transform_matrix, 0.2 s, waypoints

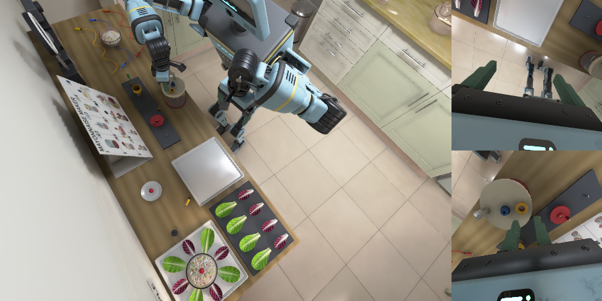R 447 -118 1014, 0 0 -100, 64 77 0, 28. L 412 240 1183, 0 0 -100, 0 -100 0, 110. Base. Camera 774 469 1819, -34 -20 -92, -70 71 10
right matrix: -0.767 0.641 -0.001 0.447 0.641 0.767 -0.002 -0.118 -0.001 -0.002 -1.000 1.014; gripper: 0.028
left matrix: 1.000 0.002 0.001 0.412 0.002 -1.000 0.000 0.240 0.001 0.000 -1.000 1.183; gripper: 0.110
base: 0.000 0.000 0.000

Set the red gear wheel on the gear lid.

right matrix: -0.913 0.407 0.002 0.527 0.407 0.913 -0.007 -0.092 -0.005 -0.006 -1.000 0.965; gripper: 0.036
left matrix: 1.000 0.002 0.001 0.412 0.002 -1.000 -0.001 0.239 0.001 0.001 -1.000 1.183
